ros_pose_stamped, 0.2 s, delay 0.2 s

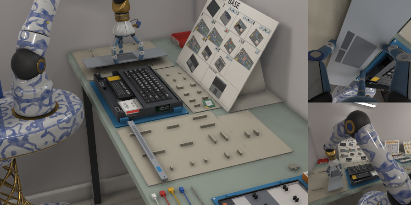R 468 256 34, -1 -13 -99, 0 -99 13, 115, tips 0 -68 148, 50 41 145, -51 40 145. Base. Camera -65 -1623 832, 29 84 -46, 94 -34 -3
pose: {position: {x: 0.4682, y: 0.2563, z: 0.0345}, orientation: {x: 0.998, y: -0.002, z: -0.004, w: 0.066}}
gripper: {position: 0.1152}
thumb: {thumb_x: 0.0000, thumb_y: -0.0677, thumb_z: 0.1477}
index: {index_x: 0.0501, index_y: 0.0407, index_z: 0.1452}
middle: {middle_x: -0.0505, middle_y: 0.0403, middle_z: 0.1453}
base: {forward: 0.0000, left: 0.0000, turn_left: 0.000}

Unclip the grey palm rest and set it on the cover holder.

pose: {position: {x: 0.4689, y: 0.2557, z: 0.0311}, orientation: {x: 0.998, y: -0.002, z: -0.001, w: 0.062}}
gripper: {position: 0.1002}
thumb: {thumb_x: 0.0000, thumb_y: -0.0412, thumb_z: 0.1484}
index: {index_x: 0.0485, index_y: 0.0283, index_z: 0.1462}
middle: {middle_x: -0.0492, middle_y: 0.0279, middle_z: 0.1464}
base: {forward: 0.0001, left: -0.0003, turn_left: -0.001}
